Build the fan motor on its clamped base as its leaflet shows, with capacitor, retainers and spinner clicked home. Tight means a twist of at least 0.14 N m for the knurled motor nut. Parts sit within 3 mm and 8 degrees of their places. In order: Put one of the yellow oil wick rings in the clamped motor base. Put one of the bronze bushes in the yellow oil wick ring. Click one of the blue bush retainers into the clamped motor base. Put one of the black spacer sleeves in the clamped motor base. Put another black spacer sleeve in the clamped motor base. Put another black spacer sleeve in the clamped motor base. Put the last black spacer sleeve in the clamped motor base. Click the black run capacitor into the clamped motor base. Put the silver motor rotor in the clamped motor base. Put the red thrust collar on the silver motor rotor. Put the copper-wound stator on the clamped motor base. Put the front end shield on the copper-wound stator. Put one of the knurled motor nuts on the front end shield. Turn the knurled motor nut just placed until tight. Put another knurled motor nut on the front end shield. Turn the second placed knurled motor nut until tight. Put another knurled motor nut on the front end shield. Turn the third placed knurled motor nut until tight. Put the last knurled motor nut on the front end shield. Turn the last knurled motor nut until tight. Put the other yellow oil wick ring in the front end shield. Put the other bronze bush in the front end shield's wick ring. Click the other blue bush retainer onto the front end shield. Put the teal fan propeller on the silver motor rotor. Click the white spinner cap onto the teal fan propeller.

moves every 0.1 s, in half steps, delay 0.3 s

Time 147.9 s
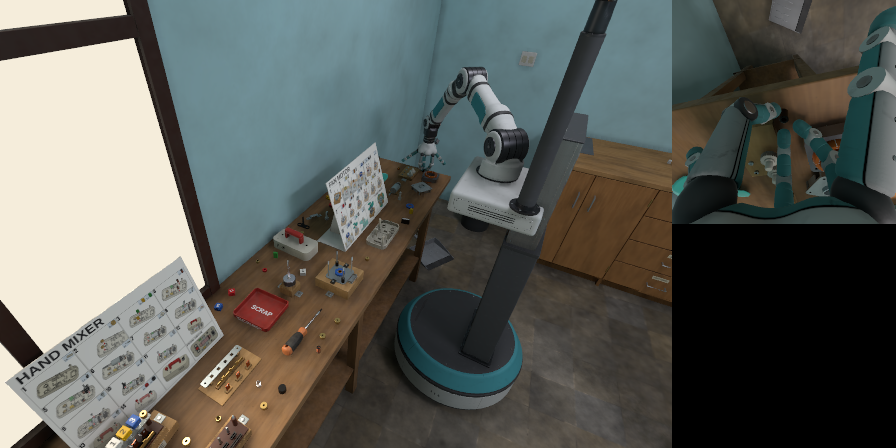C536 R625729693499600500489500401025t500480647i611464631m512516647r488517647l387463629e636595621

Rt500503500m499498500r502498500
Rt500506500m497496500r504495500
Rt500506500m497495500
Rt500507499m497495499r504495499
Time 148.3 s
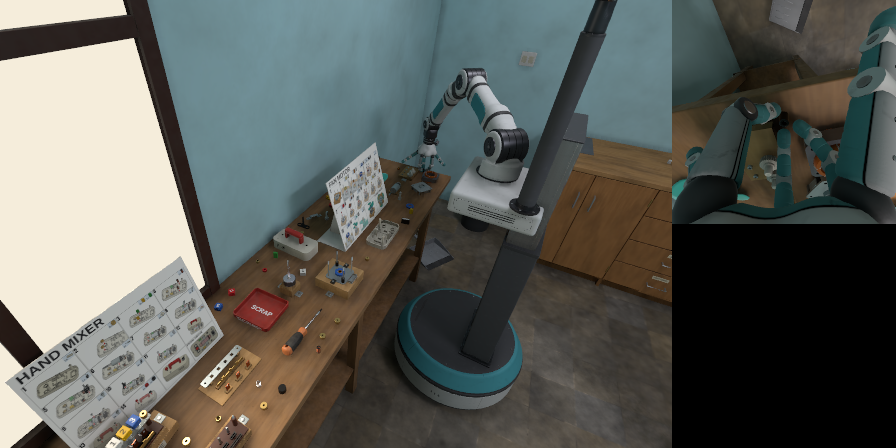C536 R625731693499600500489500401024t500480647i611464631m512516647r488517647l387463629e636596621

Rt500507499m497495499r504495499
Rt500506500m497496500r503495500
Rt500501499m499499499r501499499
Rt500503497i499500500m498498497r502497497l502501502
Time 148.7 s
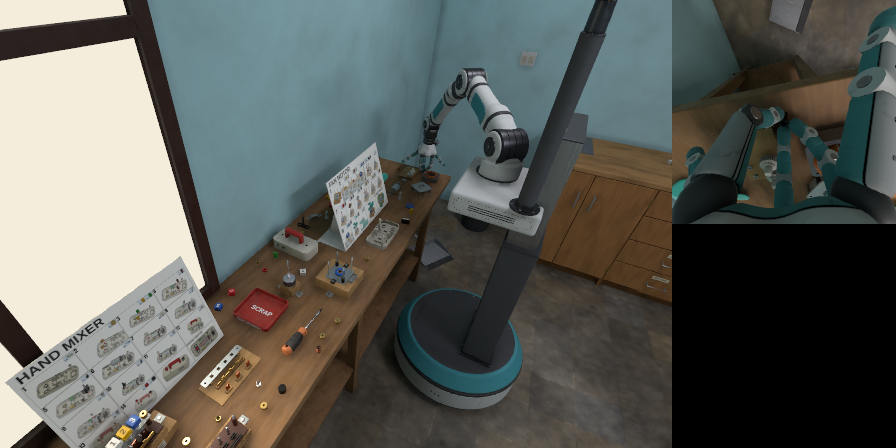C536 R625731693499600500489500401011t500488647i611464631m508511647r492512647l387463629e636596621

Ri498501502l503501503
Ri498501502m498498498l504502504
R501498498i499500501m498498499l504501503
hold
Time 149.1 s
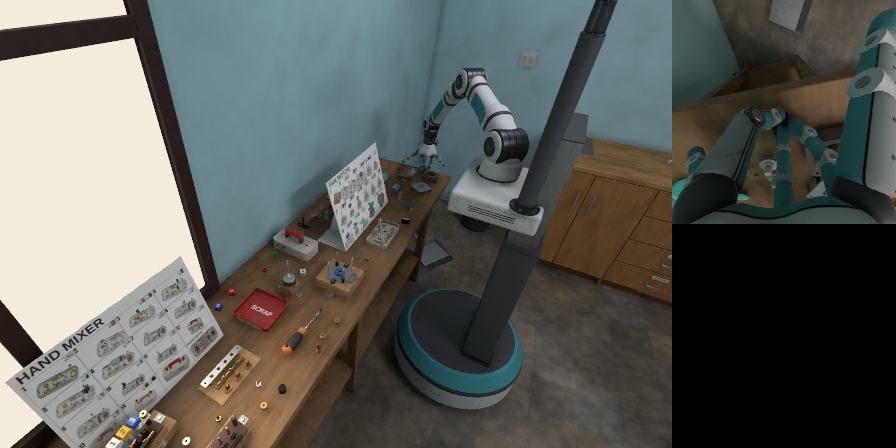C536 R625731693499600500489500401009t500489647i609464632m508510646r493511647l388463630e636596621

Ri499500501l502501502
Rl504502503
hold
Rr502498499l502501501
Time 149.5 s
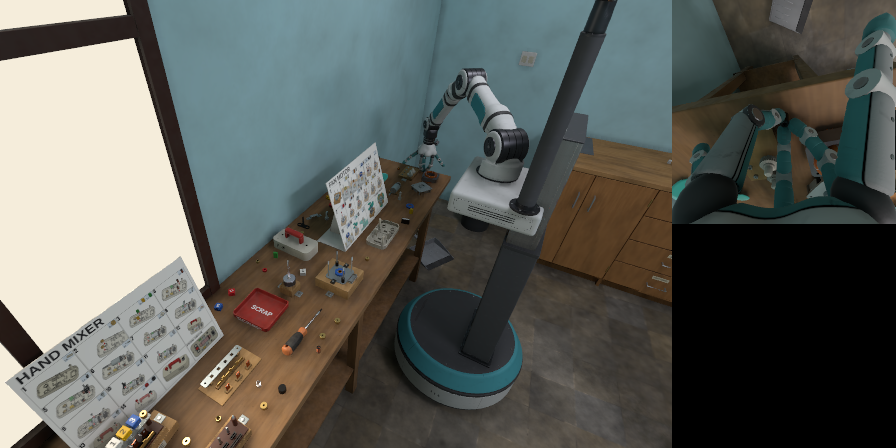C536 R625731693499600500489500401009t500489646i608465634m508510646r493511646l393465634e636596622

R499496496l502500502
hold
hold
Rl498499498
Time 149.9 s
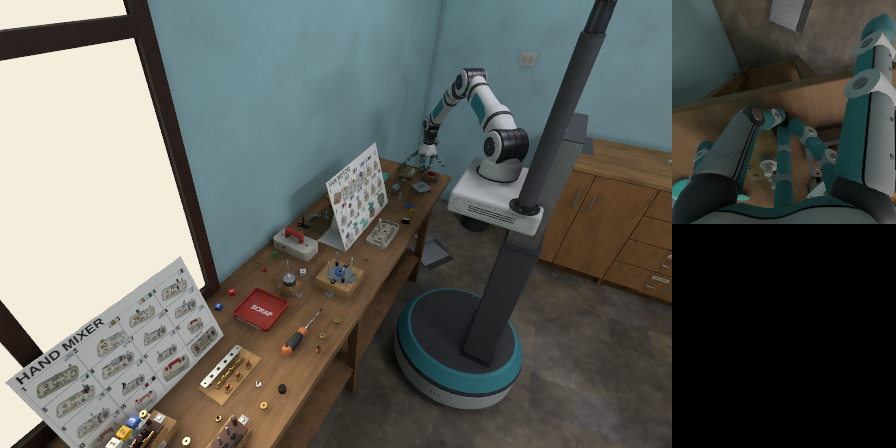C536 R625731693499600500489500401009t500489646i607465634m508510646r492511647l396467637e636596622

hold
R501494498
R501484498
R501476498
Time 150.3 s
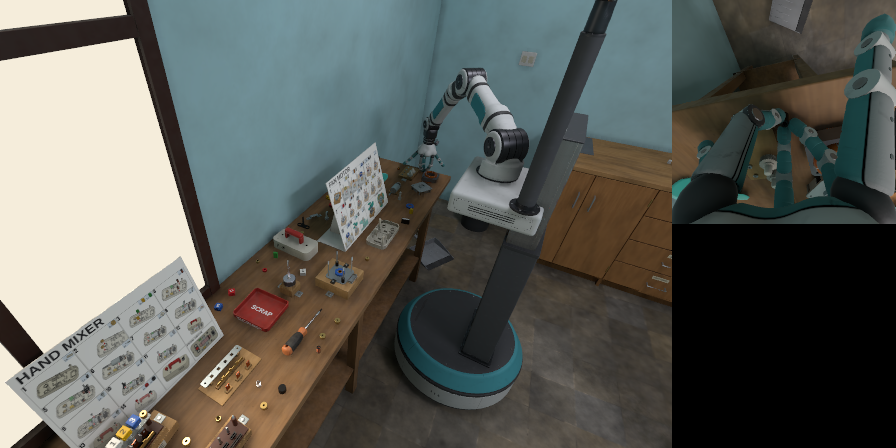C536 R625731693499600500489500401009t500489646i607465634m508511646r493511647l397466638e636596621

R501472498
R501466496
R501454496
R499440496
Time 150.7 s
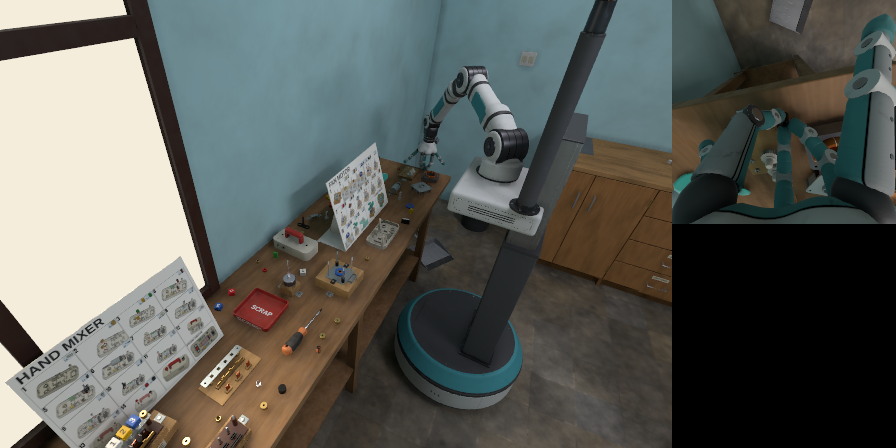C536 R625727693499600500489500401009t500489646i607465634m508511646r493511647l398467638e636594621

R498424493
R488418473501504498500
R473424436499512497500
R459446403498518499500
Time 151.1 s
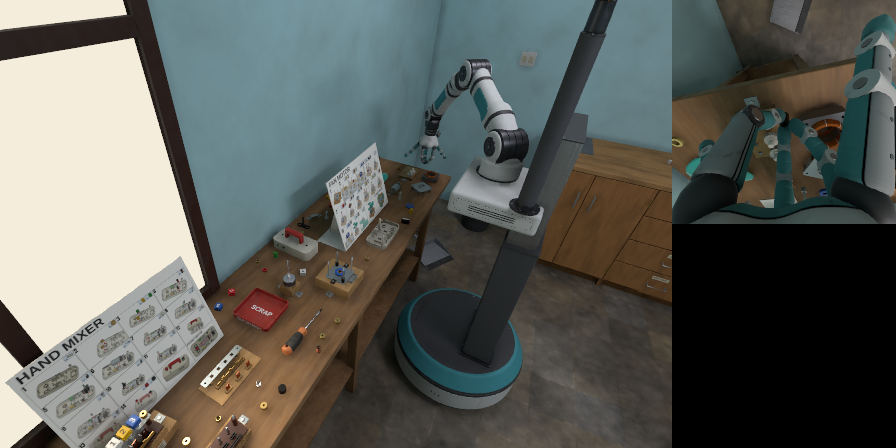C536 R624716693499600500489500401009t500489646i607465634m508511646r493511647l398467638e637587618

R449474385499518502500
R446492375500520500500
R446494374498520499500
R447494376497520501500
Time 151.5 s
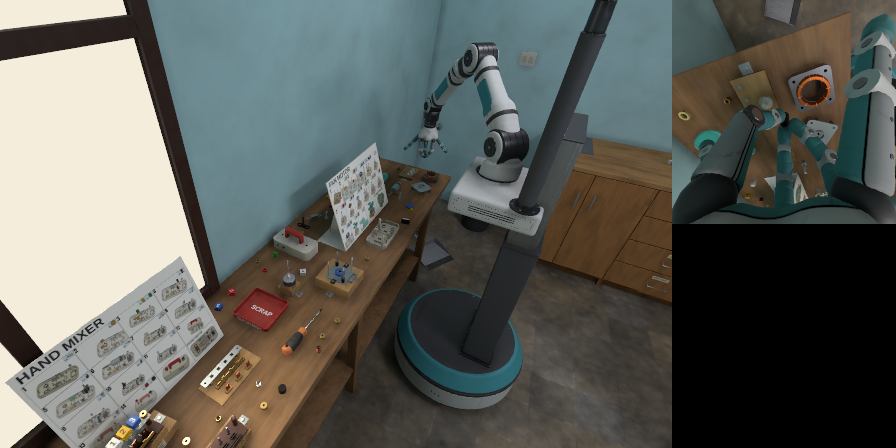C536 R617702677500600500479500402009t500489646i607465634m508511646r493511647l398467638e634571607

R447496376497522501500
R447496376500524500500
R447494376500524500500
R447494376497522501500
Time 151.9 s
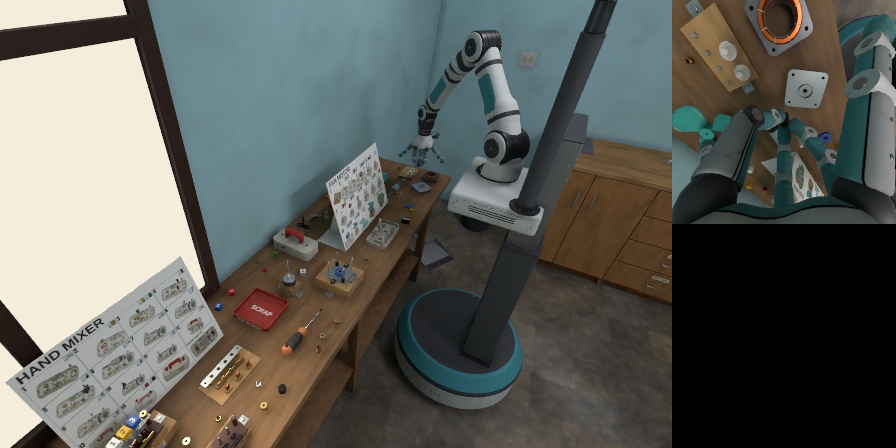C536 R605702650500600500464500407009t500489646i607465634m508511646r493511647l398467638e629559593

R447496376497522501500
R447496376497524501500
R447496378499524502500
R447496378499522502500
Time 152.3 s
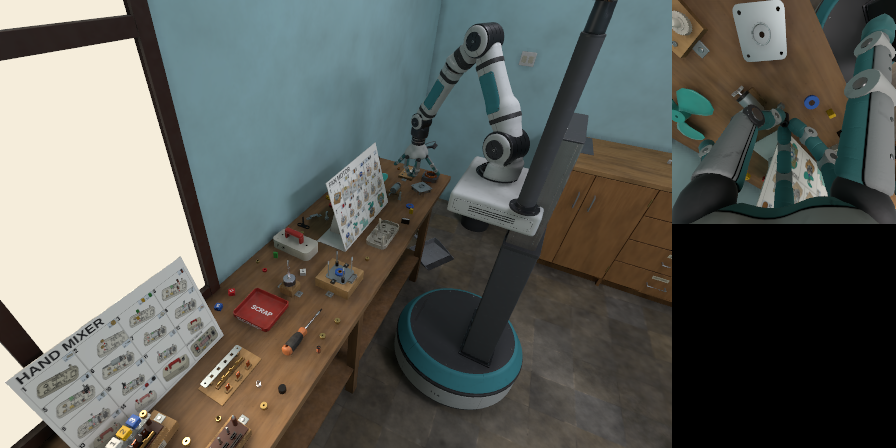C536 R593701622500600500448501415009t500489646i607465634m508511646r493511647l398467638e623552579

R447496376497522501500
R447494378497520501500
R447494378497520501500t500502499r503497498
R445496377497518501500
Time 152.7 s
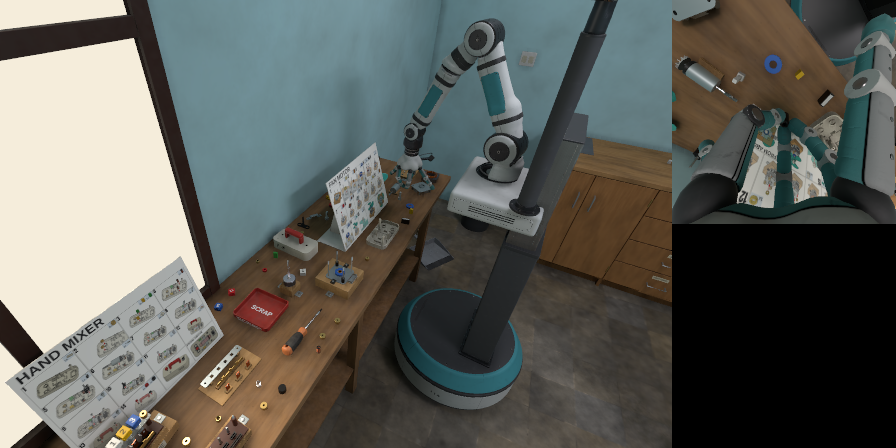C536 R580700594500600501433501425009t500489646i607465634m508511646r493511647l398467638e618548566

R445496377497516501500
R445496377497514501500
R447496378497510501500
R445496377
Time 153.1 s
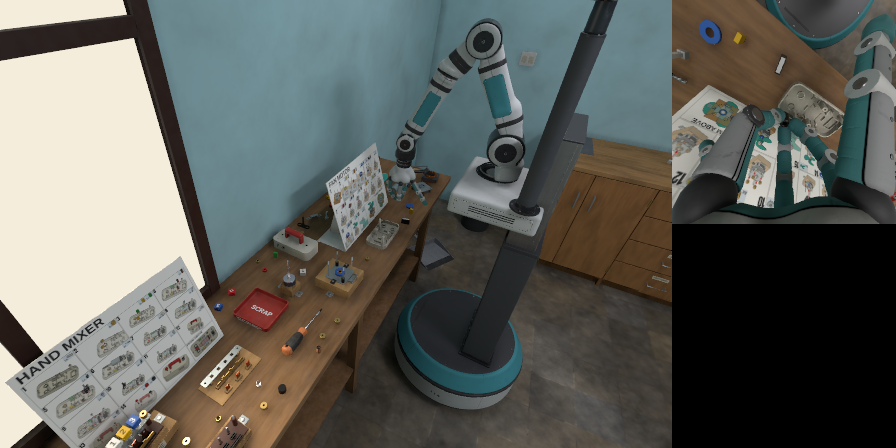C536 R568699567501600501423501436009t500489647i607465634m508510646r493511647l398467638e613546553

R445494377
R445494377
R445496377
R443496377
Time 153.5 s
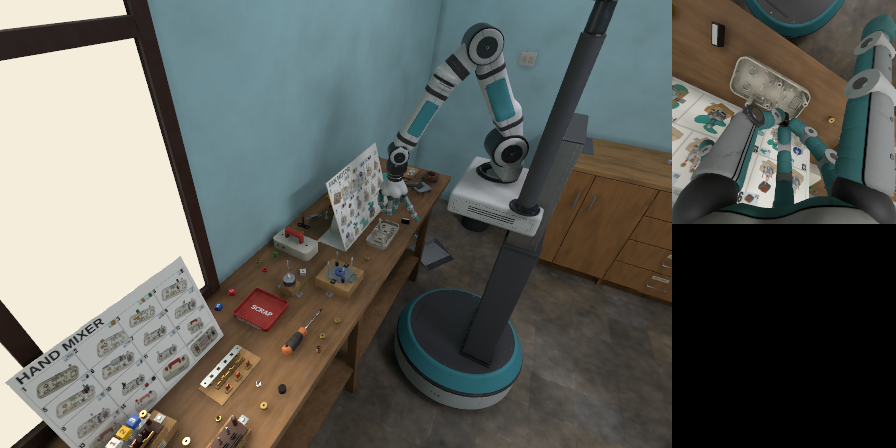C536 R556699540500600501419501441009t500489647i607465634m508510646r493511647l398467638e608548541

R438494379
R430494385
R418496394497500501500
R405496408
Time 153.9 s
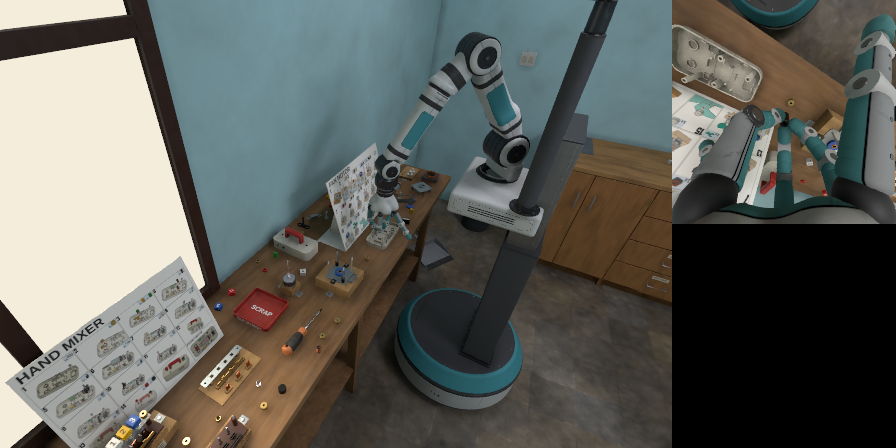C536 R543698512500600501419501441009t500489647i607465634m508510646r493511647l398467638e602552528

R391496424
R385496439
R387498453
R406504466
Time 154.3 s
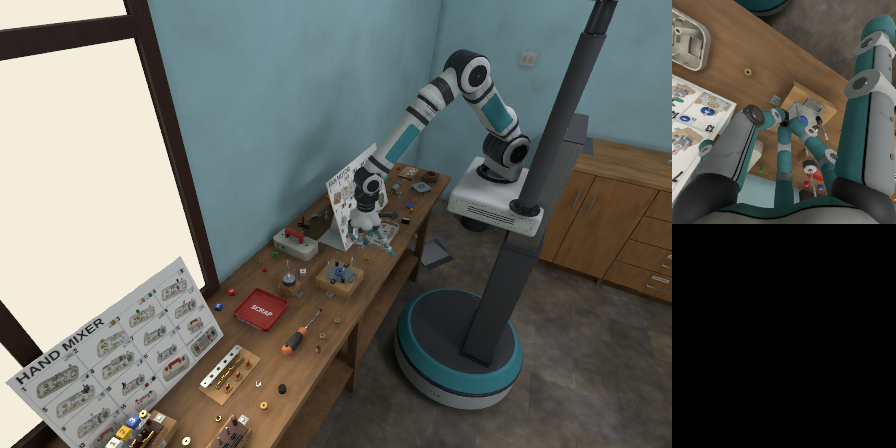C536 R524697490500600501419501441009t500489647i607465634m508510646r493511647l398467638e593561518

R434514477
R463514490
R488506498
R500500500
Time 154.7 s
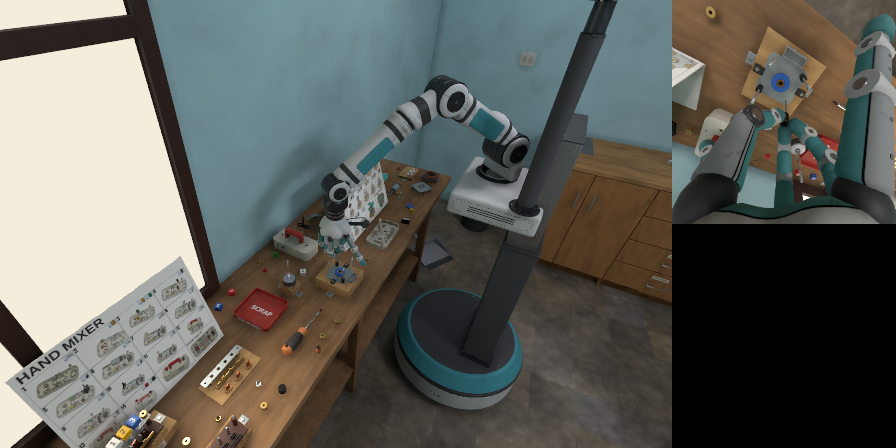C536 R501698480501600501419501441009t500489647i607465634m508510646r493511647l398467638e580577512

hold
hold
hold
Rr501497498
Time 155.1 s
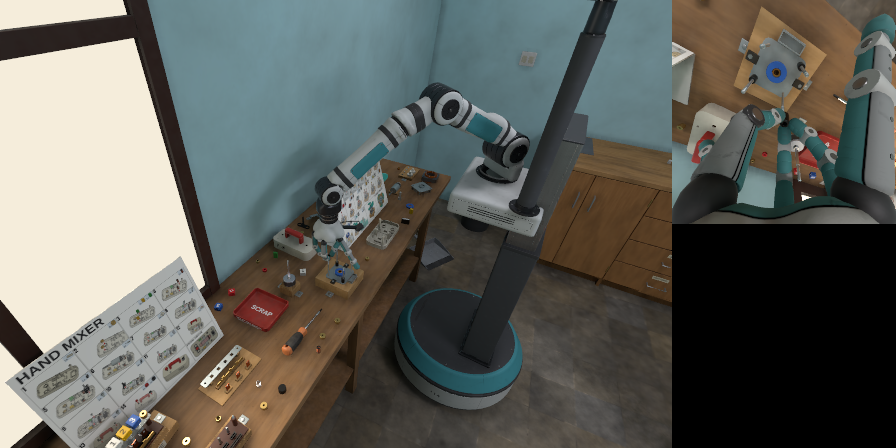C536 R497700479500600500419500441009t500489647i607465634m508510646r493511647l398467638e577582511

R503496503
hold
hold
R504498501
hold
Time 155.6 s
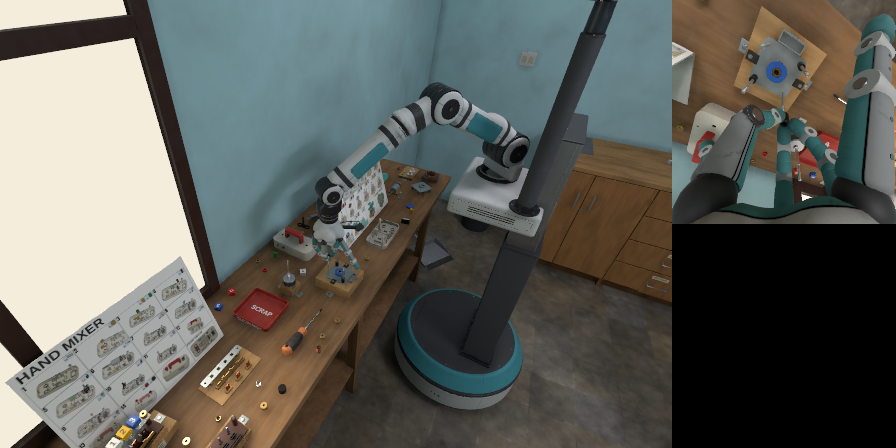C536 R497700479500600500419500441009t500489647i607465634m508510646r492510646l398467638e577582511

hold
R501500503
R501502503
R503506503
R504510501
R502512501
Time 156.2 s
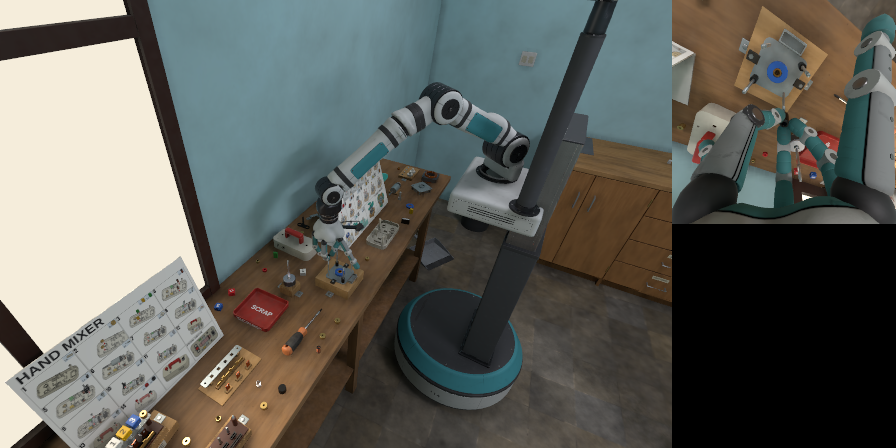C536 R497700480500600500419500441009t500489647i607465634m508510646r492510646l398467638e577582511

R502514501
R502522501
R504532501
R504538501
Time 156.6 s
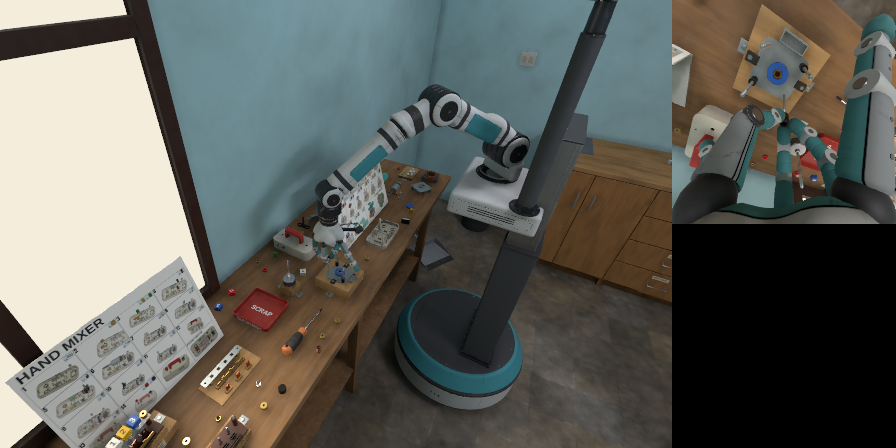C536 R497703480500600500419500441009t500489647i607465634m508510646r492510646l398467638e577583511

R502538501
R504538501
R504534501
R502528501
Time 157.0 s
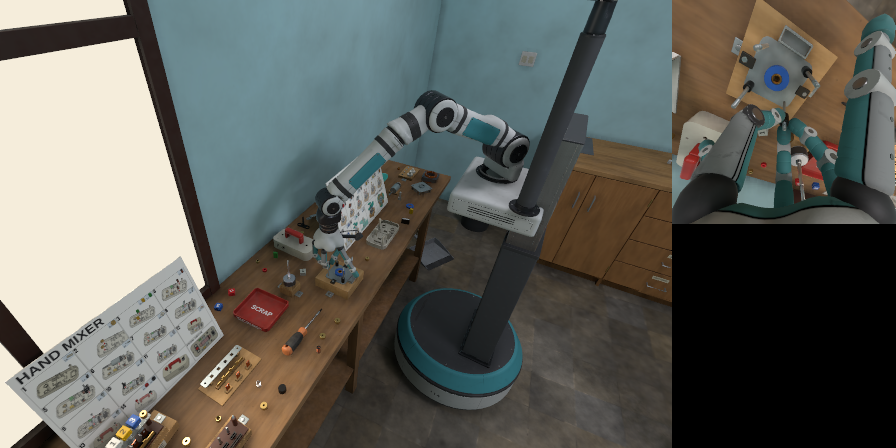C536 R497711480500600500419500441009t500489647i607465634m508510646r492510646l398467638e575587510

R502520501r502498499l496499497
Rt500501500m499500500r501500500l499500499
R502500501t500499500m500501500r500501500l500500501
Rm501501500
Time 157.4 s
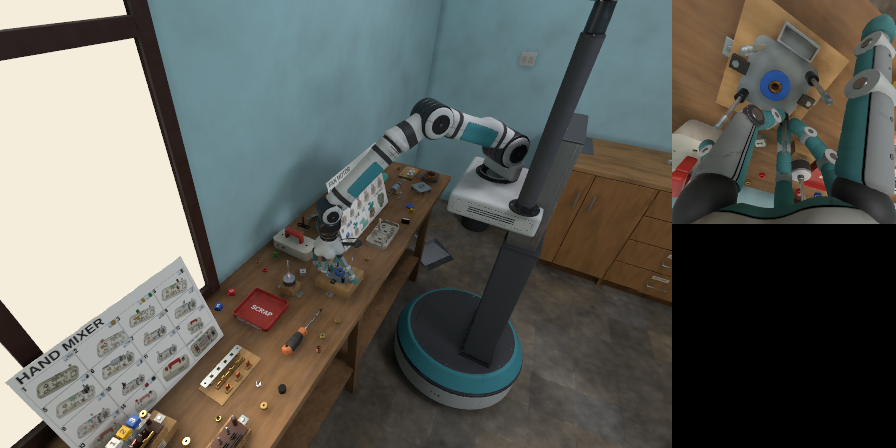C536 R497719480500600500419500441009t500489647i607465634m508510646r492510646l398467638e572592509

Rt500499500r499501500
Rt500499500m501501500l501500501
Rt500497500m502503500r498502500
Rt500494500i502499498m503504500r497504500l497499498
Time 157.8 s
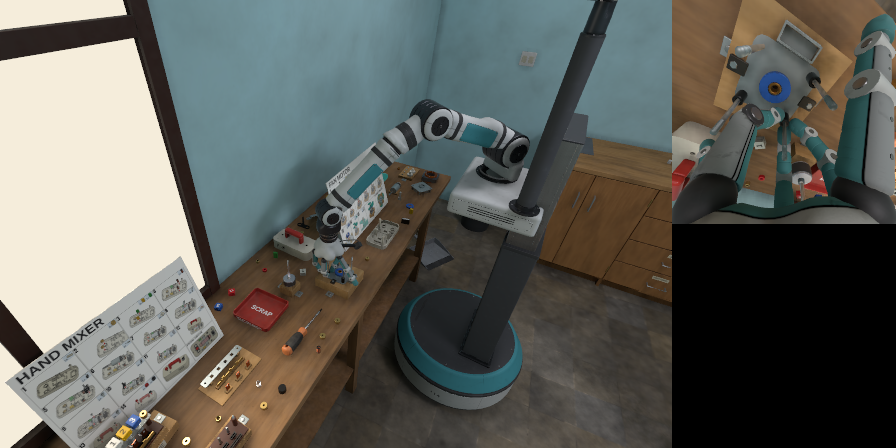C536 R497720480500600500419500441011t500487647i607465634m509511646r492511647l399467639e572593509

Ri504499497m502503500l492498494
Rt500496500i504499496l494498495
Ri504499496l495499496
Ri503499497m500501500l496499497
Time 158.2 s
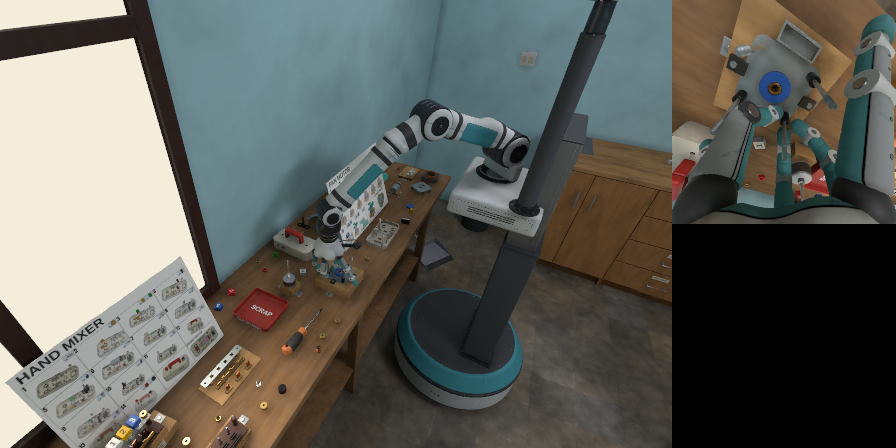C536 R497720480500600500419500441019t500483647i607465634m511514646r490514646l398466638e572593509

hold
Rl496499496
Ri501500499l496499496
hold
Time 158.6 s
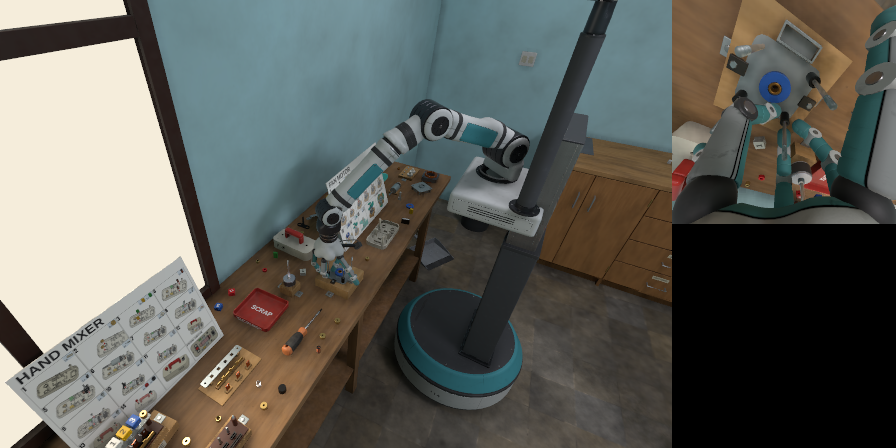C536 R497720480500600500419500441023t500480647i612464630m511515646r489516647l392465634e572593509

hold
R504482499
R504464499
R502448501
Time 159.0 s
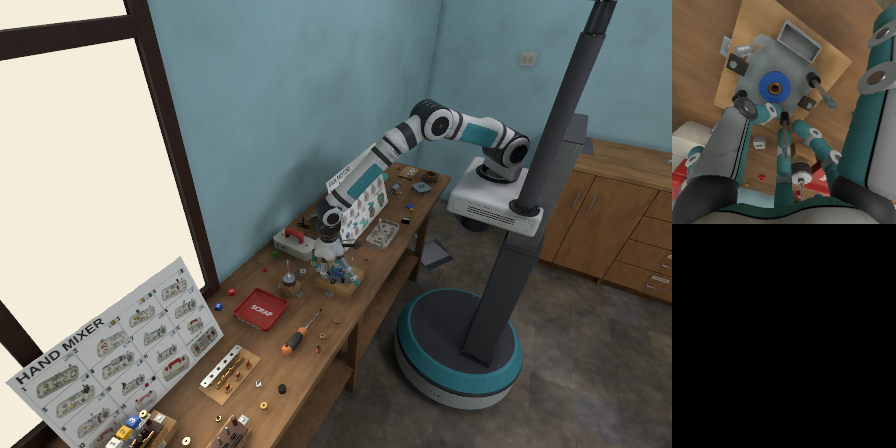C536 R497720480500600500419500441023t500480647i613464629m511516646r489516647l388464630e572593509

R502438501t500499500m501501500r499501500
R502420501
R505402504500502500500
R517390519500506500500
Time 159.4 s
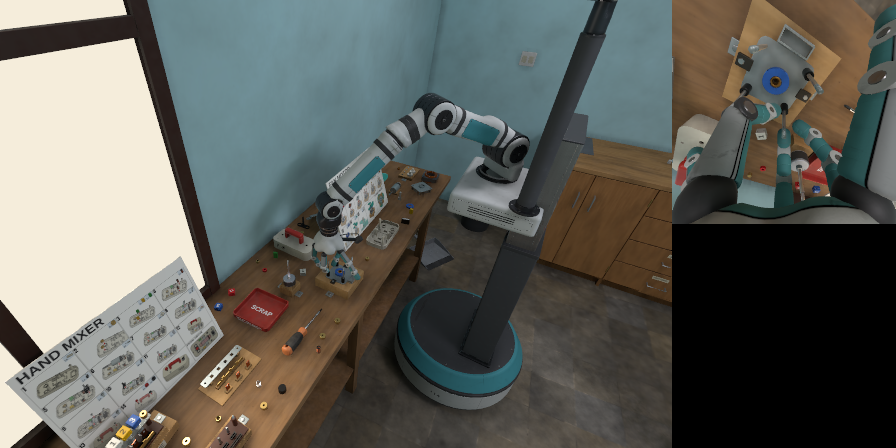C536 R497711480500600500419500441023t500480647i613464629m511516646r489516647l388464629e574589510

R534396537501508498500
R556438566501510498500
R574484591500512500500
R578508605500512500500
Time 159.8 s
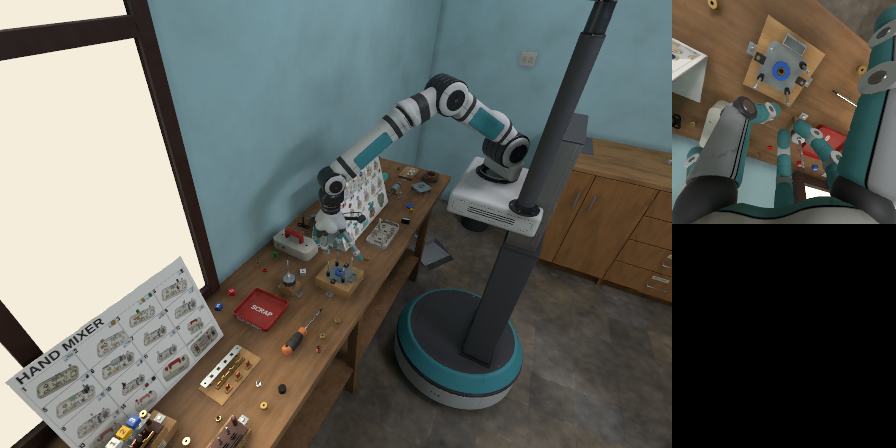C536 R500690482499600500417500443025t500479647i613464629m512517646r488517647l388464629e581576513

R575512608501510498500
R572516611501508498500
R569516613500508500500
R569514613500510500500
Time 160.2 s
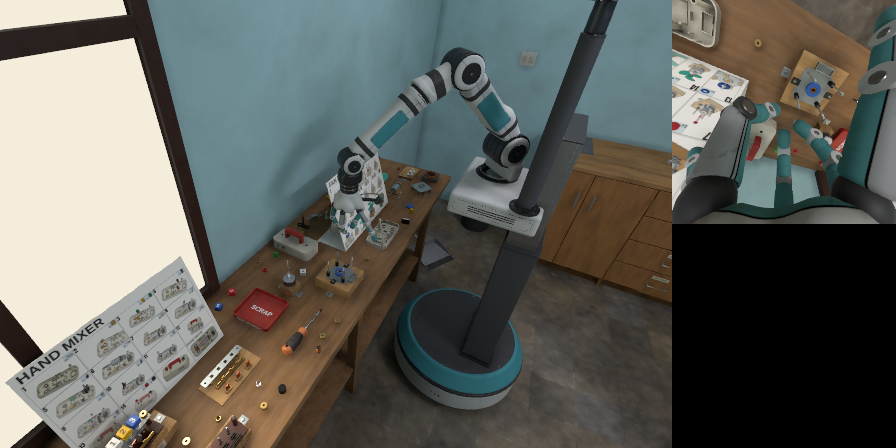C536 R515686503499600500413499451025t500479647i613464629m512517646r488517647l388464629e591561523

R569514613503510499500
R567516614503510499500
R567516614503510499500
R567516614503510499500
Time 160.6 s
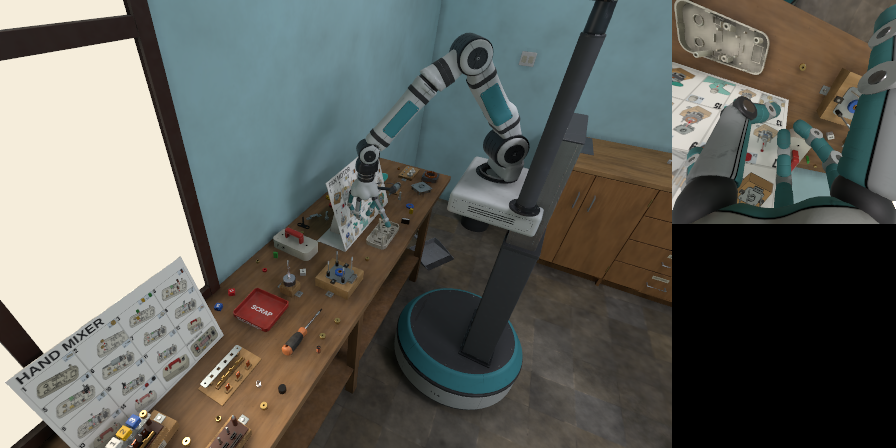C536 R530690528499600499410499457025t500479647i613464629m512517646r488517647l388464629e599553534

R567514612502510501500
R567514612500510500500
R567516614501508498500
R567516614503508499500
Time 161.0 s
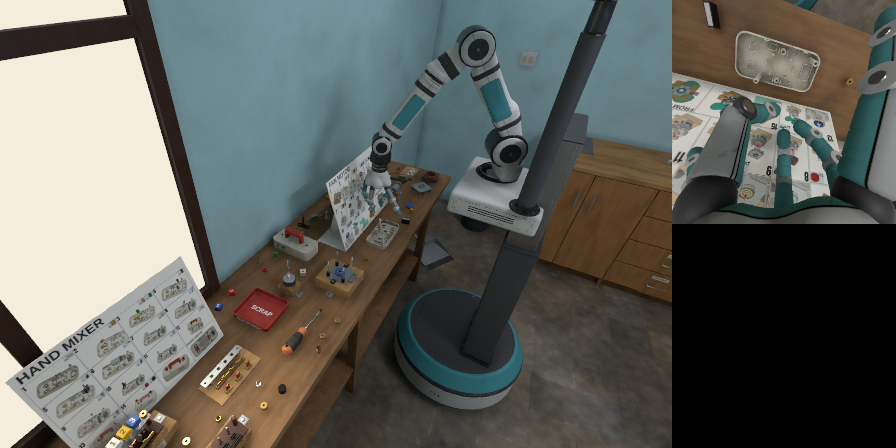C536 R545694553500600500407500464025t500479647i613464629m512517646r488517647l388464629e605550544

R567516614502508501500
R567516614502506501500
R567516614503504499500
R566516616
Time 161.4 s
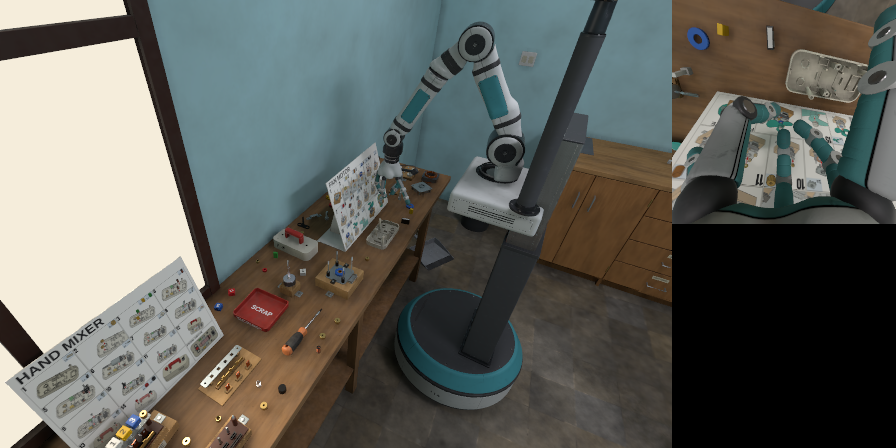C536 R560698578500600499404499470025t500479647i613464629m512517646r488517647l388464629e609549555

R566516616
R563516617
R554516618
R517514618
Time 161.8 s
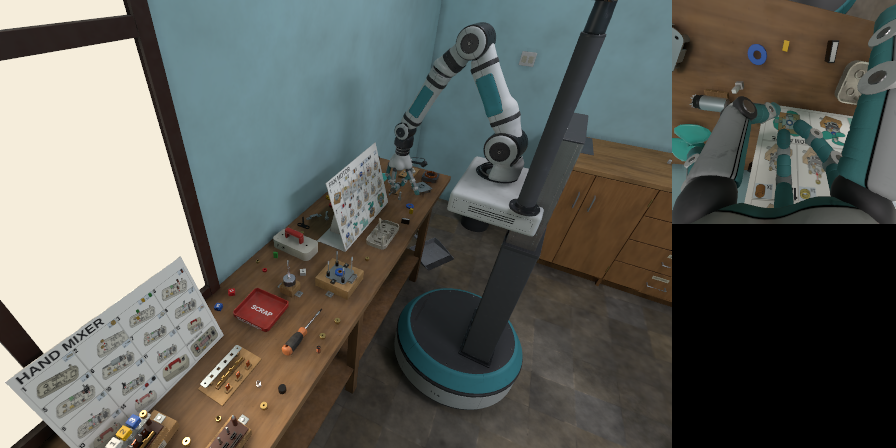C536 R575702603500600499404499473025t500479647i613464629m512517646r488517647l388464629e613551568

R473512615
R434510604
R411508592
R401508584
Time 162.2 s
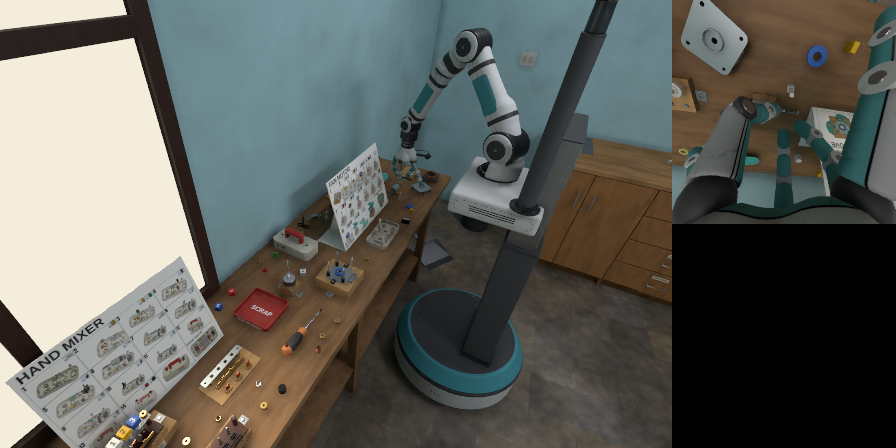C536 R582705629500600499404499473025t500479647i613464629m512517646r488517647l388464629e616557583

R400506582
R405506579
R414506572
R432504555
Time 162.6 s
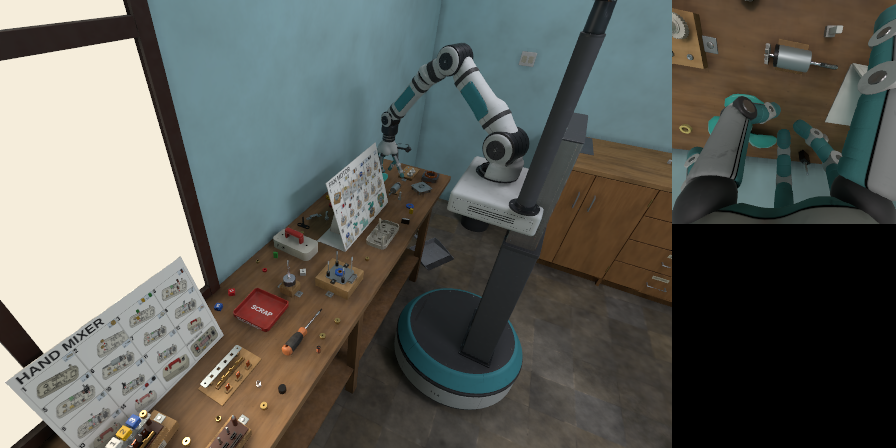C536 R562708650501600499404500473025t500479647i613464629m512517646r488517647l388464629e607570593

R453500539
R476498519
hold
hold
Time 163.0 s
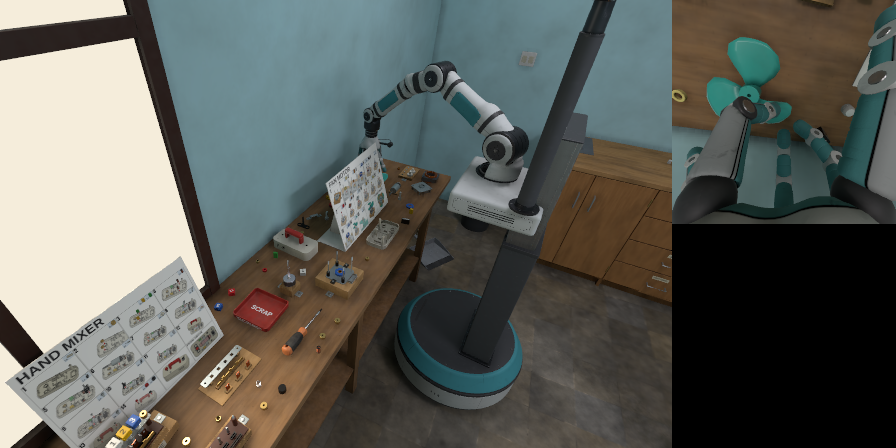C536 R545709665501600499404501473025t500479647i613464629m512517646r488517647l388464629e598586600

hold
hold
hold
hold
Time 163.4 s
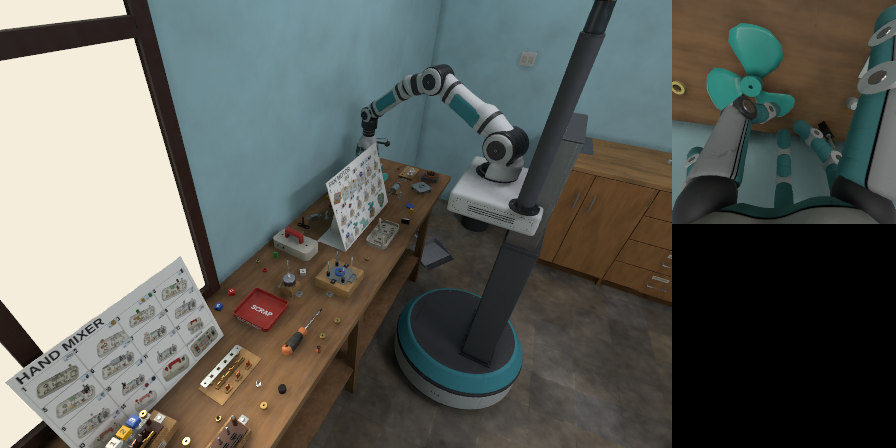C536 R543709666500600500404500473025t500479647i613464629m512517646r488517647l388464629e597590601

R501500498
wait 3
B500497500
B500489500
R504498501 B501477500
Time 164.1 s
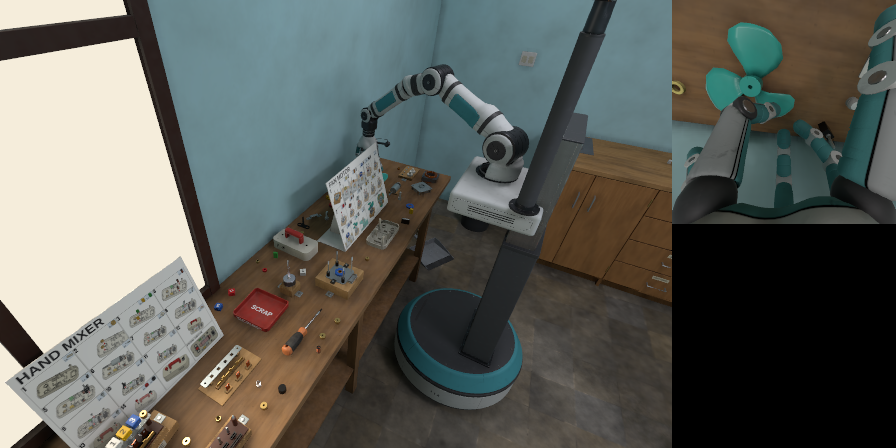C536 R543710666500600500404500473025t500479647i613464629m512517646r488517647l388464629e597590601

B502464500
B502454500
B502447500
B502441501
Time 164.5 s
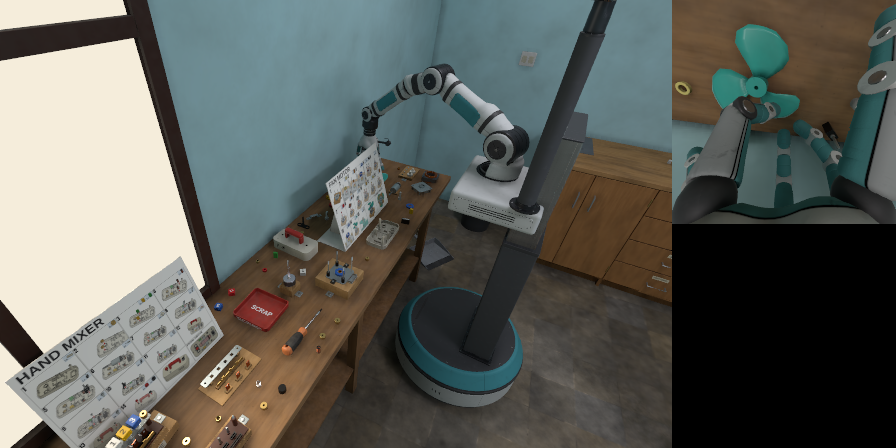C536 R545709670500600500404500473025t500479647i613464629m512517646r488517647l388464629e600590605

B502438501
B502438500
B502440500
B502445500
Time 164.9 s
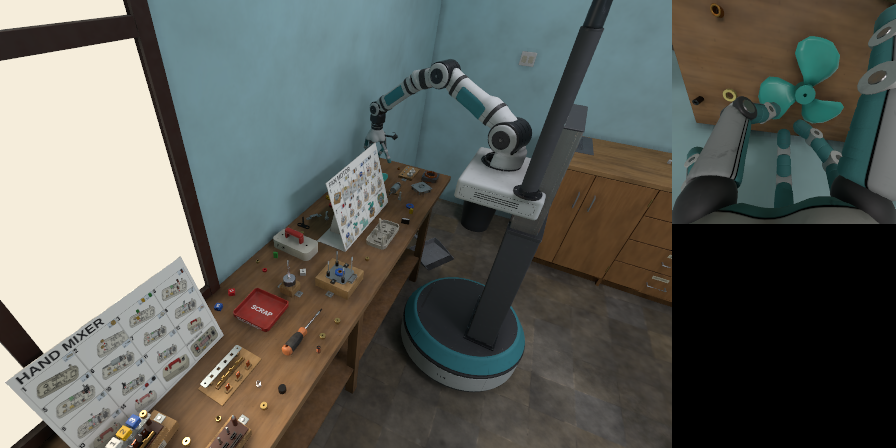C536 R556709690500600500404500473025t500479647i613464629m512517646r488517647l388464629e611590626

B502452500
B502461500
B501472500
B500484500
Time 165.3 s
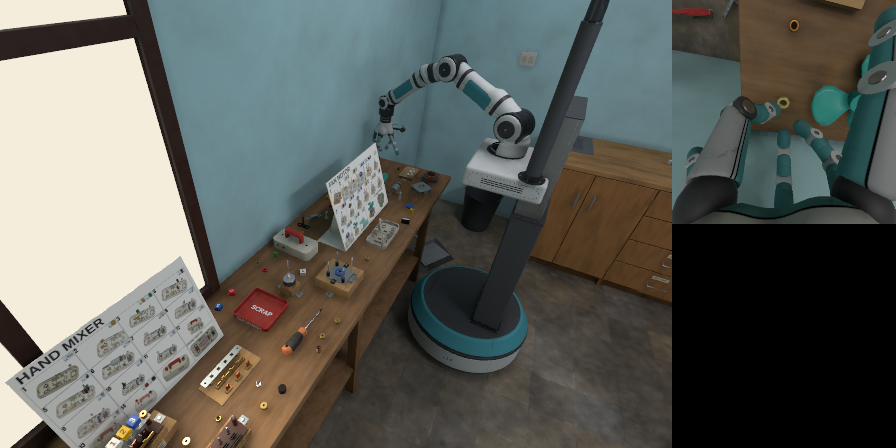C536 R570710714500600500404500473025t500479647i613464629m512517646r488517647l388464629e624590649

hold
hold
hold
hold
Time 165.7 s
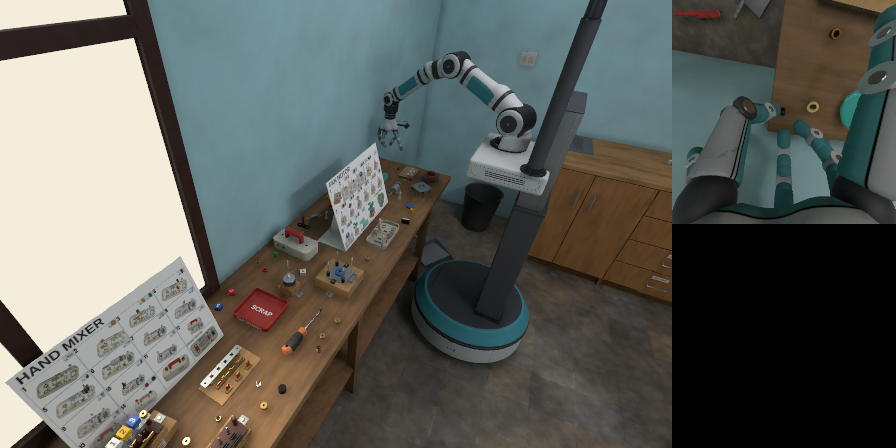C536 R576710726500600500404500473025t500479647i613464629m512517646r488517647l388464629e630589660

hold
hold
hold
hold
